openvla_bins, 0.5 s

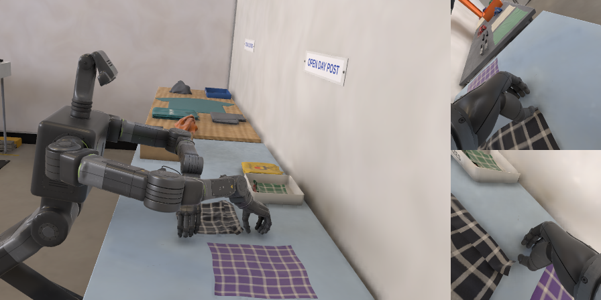R 97 274 1443, -7 92 39, 88 -13 45, 22, tips 15 28 124, 21 65 125, 4 65 125, -13 66 122, -28 68 110. L -143 268 1380, -10 95 30, -6 -31 95, 30, tips 15 -24 124, 21 -69 125, 4 -69 125, -12 -69 122, -28 -72 109. Base. Camera 674, 10 -96 -28

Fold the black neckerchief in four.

119 93 128 123 93 112 58 128 128 128 128 128 128 128 128 128 128 128 128 128 128 128 123 89 131 126 121 127 80 128 128 128 128 128 128 128 128 128 128 128 128 128 128 128 128 128 128
